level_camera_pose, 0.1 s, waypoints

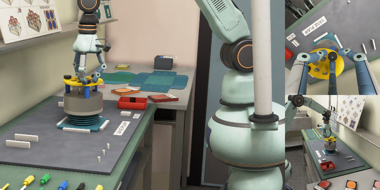R -175 277 1296, -1 100 -1, -94 -1 -35, 34, tips 0 -25 146, 22 12 147, -21 13 146. Base. Camera 465, 1 24 97, 100 -3 0
R456569574499600499406499465034t500500500i500500500m500500500 B500500500

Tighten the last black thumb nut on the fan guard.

R456569574499600500406499466028t500504501i495497500m504498501
